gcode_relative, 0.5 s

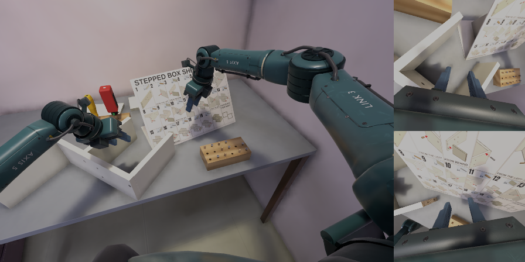R 666 -238 177, 24 18 -95, 58 -81 0, 40. L 597 42 155, 38 -39 -84, -32 -91 28, 40. Base. Head -22 42. Camera 107 -31 580, 69 -28 -67, -37 -93 0

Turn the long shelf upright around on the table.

T2 G91 G1 X12.9 Y48.7 Z9.7 A10.5 B17.7 C29.7 S39.7
